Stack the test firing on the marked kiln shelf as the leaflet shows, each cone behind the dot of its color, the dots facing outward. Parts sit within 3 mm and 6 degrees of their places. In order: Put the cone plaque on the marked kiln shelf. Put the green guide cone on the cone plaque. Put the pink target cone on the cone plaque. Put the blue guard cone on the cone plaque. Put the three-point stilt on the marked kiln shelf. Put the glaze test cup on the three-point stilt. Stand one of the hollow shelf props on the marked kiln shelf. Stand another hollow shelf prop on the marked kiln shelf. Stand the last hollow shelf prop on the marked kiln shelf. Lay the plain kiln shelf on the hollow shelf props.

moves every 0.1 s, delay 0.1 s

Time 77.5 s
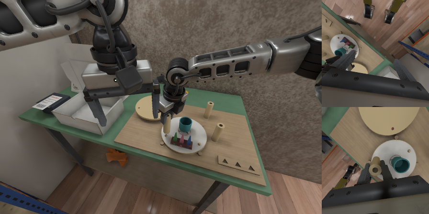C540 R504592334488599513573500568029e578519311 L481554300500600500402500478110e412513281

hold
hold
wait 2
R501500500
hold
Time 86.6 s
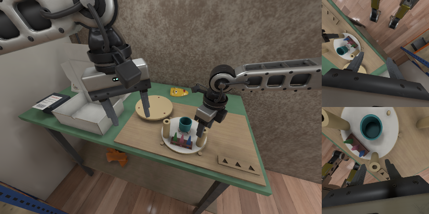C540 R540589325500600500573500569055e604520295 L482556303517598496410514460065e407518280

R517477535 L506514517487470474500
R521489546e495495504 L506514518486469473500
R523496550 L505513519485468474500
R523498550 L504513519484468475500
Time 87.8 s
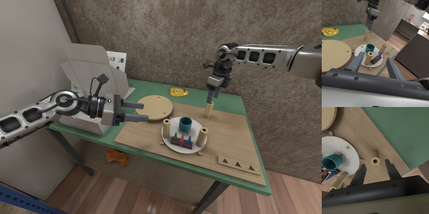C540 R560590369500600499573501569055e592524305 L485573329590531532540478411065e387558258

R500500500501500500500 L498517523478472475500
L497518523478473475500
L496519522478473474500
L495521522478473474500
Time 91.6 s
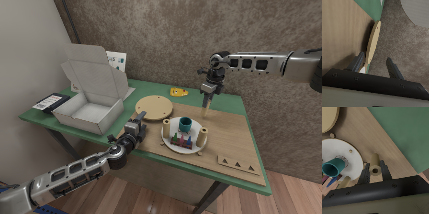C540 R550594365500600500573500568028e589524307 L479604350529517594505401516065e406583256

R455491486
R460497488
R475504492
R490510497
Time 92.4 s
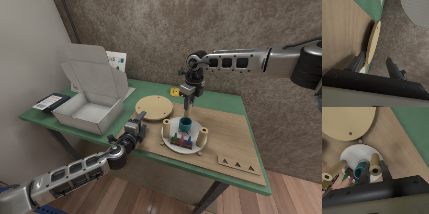C540 R531594359500600500573500568028e582523310 L479604350529517594505401516065e406583256

hold
R501504500e499498500
R501508499
R500508500
R501507500
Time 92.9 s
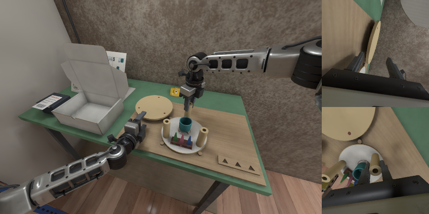C540 R531596359500600500573500568028e581523310 L479603350529517594505401516065e406583256

R500506500
R500506500
hold
R500501500
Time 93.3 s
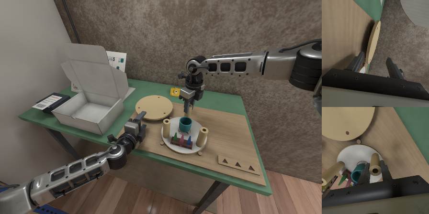C540 R531598359500600500573500568028e581524310 L479603350529517594505401516065e406583256

hold
hold
R500500500500499500524
hold
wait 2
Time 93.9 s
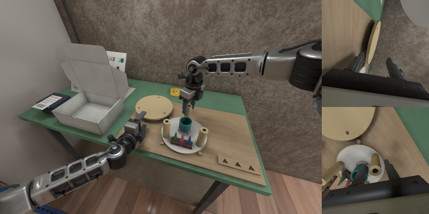C540 R531598359500600500573500569052e581524310 L479603350529517594505401516065e406583256

R500496500 L500501502
R500489500 L501503506
R503477501 L502504511
R510465502 L504505515
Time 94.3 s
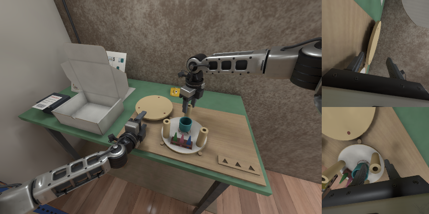C540 R532593359500600500573500569052e582522310 L480605352529517594505401516065e407583257

R522464504 L505504517
R537473508 L505502517
R549485511 L505501517
R553491512 L505500516
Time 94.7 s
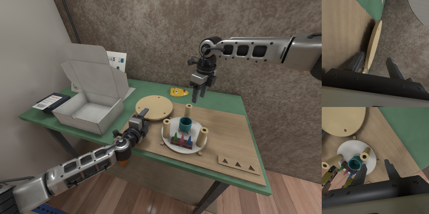C540 R546582363500600500573500569052e590519305 L482606360529517594505401516065e412583261

R553495511 L505500514
R553496511e514499491 L503500512
R553498511 L502500508
R551499512
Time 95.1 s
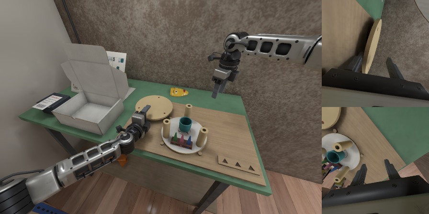C540 R569580368500600500573500569052e597520301 L483606365529517594505401516065e416583264

R543503509
R529505506
R515505504
R506503502
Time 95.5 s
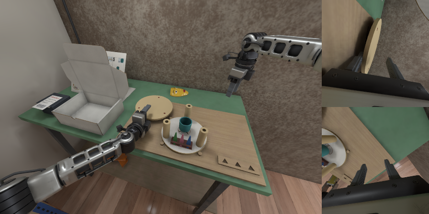C540 R582581371500600500573500569052e598522300 L483606365529517594505401516065e416583264

hold
hold
hold
L500500500500499500460
L500500500500499500460
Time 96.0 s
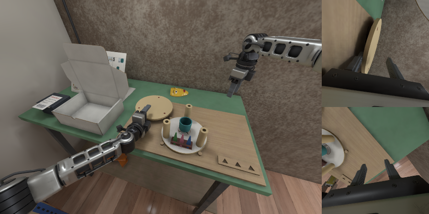C540 R583582371500600500573500569052e598522300 L483606365529517594505401516064e416583264

L500499500500500500460
L500499501500500500475
hold
hold
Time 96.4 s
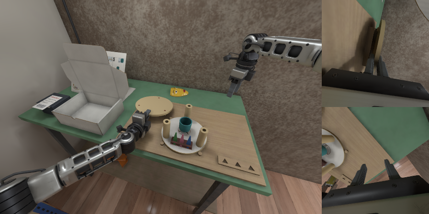C540 R583582371500600500573500569052e598522300 L483606365528517594505401516010e416583264

L500496500
L500489500
L501476499501500500500
L502459498504500499500
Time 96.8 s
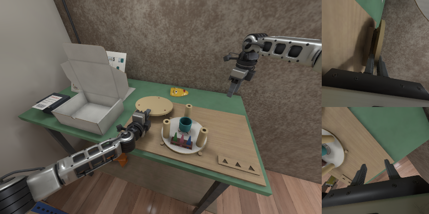C540 R583582371500600500573500569052e598522300 L483604365528520594506402519010e414580266

L507447493507501498500
L512448486508501497500
L519456478508500497500e499497502
L525468470507500498500
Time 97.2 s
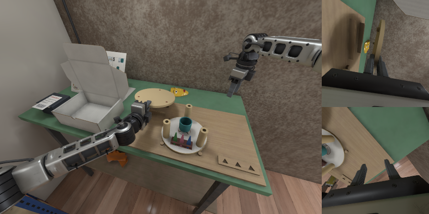C540 R583582371500600500573500569052e598522300 L486588361528516595505401515010e411576268

L531480463507501498500
L534490460506501498500
L534495460506501498500
L534496460506501498500e523520492
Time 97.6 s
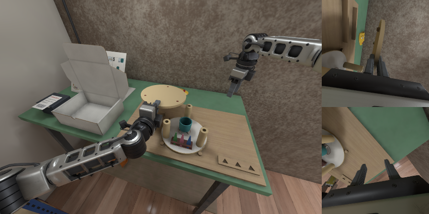C540 R583582371500600500573500569052e598522300 L499579345528509596503400509010e418581267

L534497459506501498500e525518492
L534498459505500498500e527518492
L531503462505501498500e525517490
L526508469505501498500e521515489
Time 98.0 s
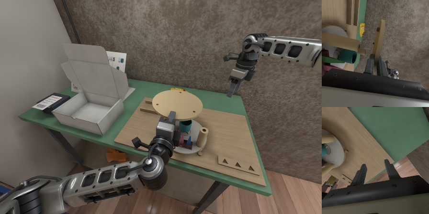C540 R583582371500600500573500569052e598522300 L514579328528504596502400504010e429589263

L517511479505501498500
L508512490
L502509497
hold
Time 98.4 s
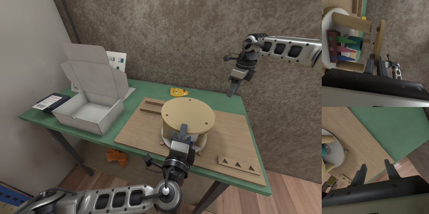C540 R583582371500600500573500569052e598522300 L520585320529501596500400501010e432592260

L500499500
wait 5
L500497500
hold
hold
L499499499503500499500
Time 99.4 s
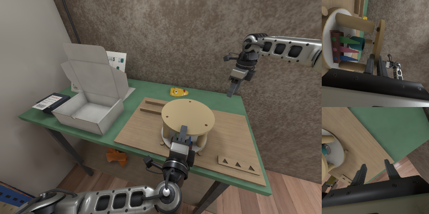C540 R583582371500600500573500569052e598522300 L520586321529501596500400501010e432592260

L499502499504500498500
L499505499
L500505500503500499500
L500504500
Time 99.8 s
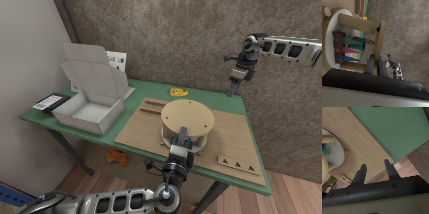C540 R583582371500600500573500569052e598522300 L519588320529499596499400499010e432593259

L500503500503500499500
L499501500
L499499500
L500498500503499499500
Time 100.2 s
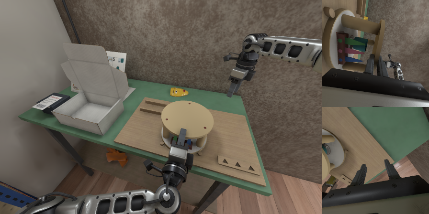C540 R583582371500600500573500569052e598522300 L519589320529499596499400499010e432593258

hold
L500498500503500499500
hold
hold
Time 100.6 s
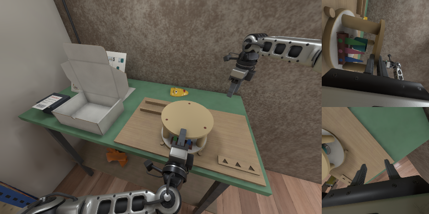C540 R583582371500600500573500569052e598522300 L519590320529498596499400498010e432594258

L500493500
L500488500
L500486500
L500488499
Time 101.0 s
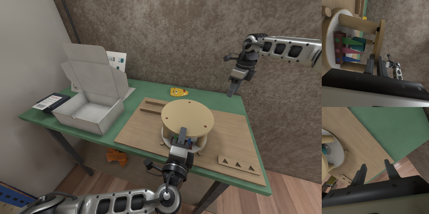C540 R583582371500600500573500569052e598522300 L519587321528498596499400498010e432593259

L500491499
hold
hold
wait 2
L500502500502500500500
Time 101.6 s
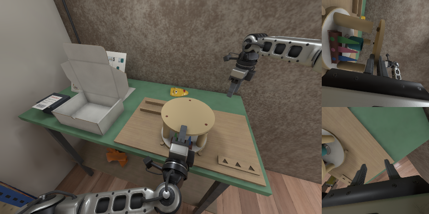C540 R583582371500600500573500569052e598522300 L519585320529498596499400498010e432593259

L499506500e498498502
L499506500501501500500e498498502
L500504500
L500504500
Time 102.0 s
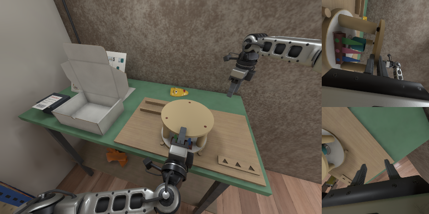C540 R583582371500600500573500569052e598522300 L519588321529499596500400499010e432593259

L500504500
hold
L500499500
hold
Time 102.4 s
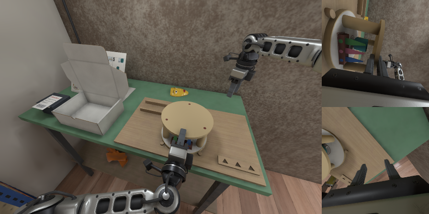C540 R583582371500600500573500569052e598522300 L519590321530499596500400499010e432593259

hold
L500499500500500500516
hold
hold
hold
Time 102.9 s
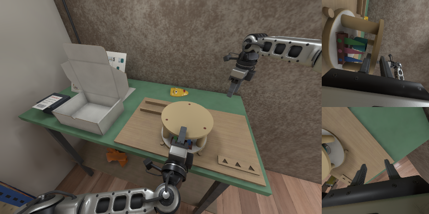C540 R583582371500600500573500569052e598522300 L519589321530500596500400500026e432593259

L496501497
L491501494
L481501488
L470500482
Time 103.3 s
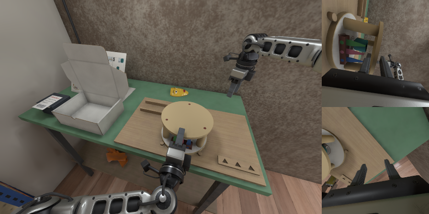C540 R583582371500600500573500569052e598522300 L515590318529499596500400499026e427593257

L461500478e462496484
L457501478e457492482
L455500481e456488480
L455500484e457485478
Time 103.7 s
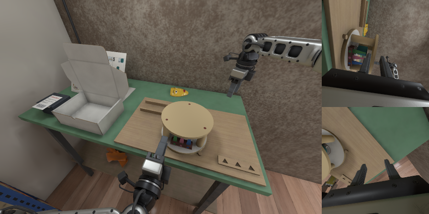C540 R583582371500600500573500569052e598522300 L498590309530499595500400499026e410590249

L461500489e464484480
L473500493e476487486
L485500497
L494500499
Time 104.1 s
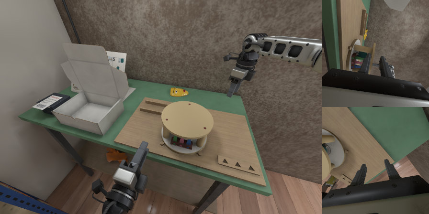C540 R583582371500600500573500569052e598522300 L485590305530499596500400499026e398585242

hold
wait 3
L500501500
hold
L501501500
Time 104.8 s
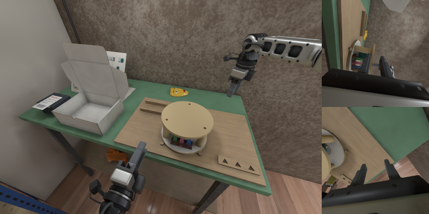C540 R583582371500600500573500569052e598522300 L485590305529499596500400499026e398584242

hold
hold
hold
hold
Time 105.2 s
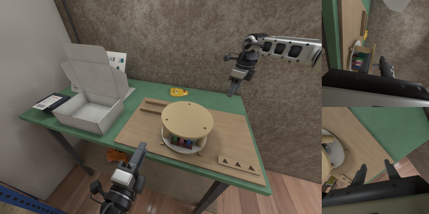C540 R583582371500600500573500569052e598522300 L485590305530499596500400499026e398585242

hold
hold
hold
hold
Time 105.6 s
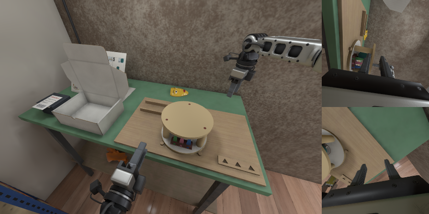C540 R583582371500600500573500569052e598522300 L485590305530499596500400499026e398585242

hold
hold
hold
hold
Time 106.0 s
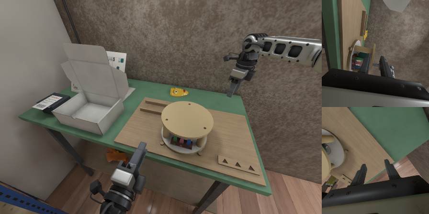C540 R583582371500600500573500569052e598522300 L485590305530499596500400499026e398585242

done
